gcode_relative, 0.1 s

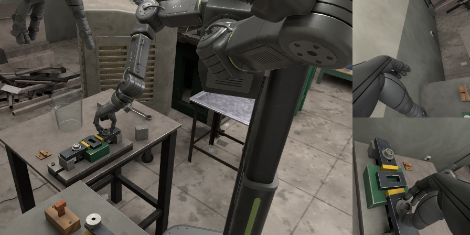R 450 -43 884, -1 0 -100, 98 20 -1, 24, tips 13 20 105, 21 59 106, 5 55 105, -9 35 48, -18 34 44. L 333 425 1380, 0 0 -100, -100 0 0, 81, tips 13 10 103, 18 -89 104, 3 -90 105, -11 -90 102, -24 -88 86. Base. Camera 83 873 1548, 10 -85 -52, -98 -17 8

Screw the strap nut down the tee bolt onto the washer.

T1 G91 G1 X0.6 Y0.3 Z0.1 A0.1 B-0.1 C11.3 S28.1
T1 M100 (index) -1.0 -1.0 0.0
T1 M100 (ring) 0.0 0.0 1.7
T1 M100 (little) 0.0 0.0 1.4
T2 G91 G1 X-0.1 Y-0.5 Z0.2
